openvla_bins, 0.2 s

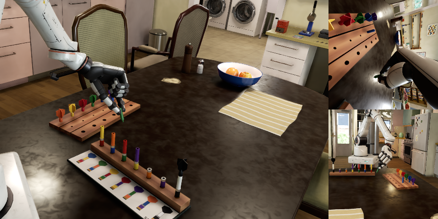R -165 -5 1188, 46 88 12, 45 -34 82, 0, tips 21 52 177, 23 80 179, 9 64 90, -15 61 79, -31 60 72. Camera 659, 11 -89 -45

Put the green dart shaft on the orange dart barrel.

152 137 101 132 139 145 0 128 128 128 128 128 128 128 128 128 128 128 128 128 128 128
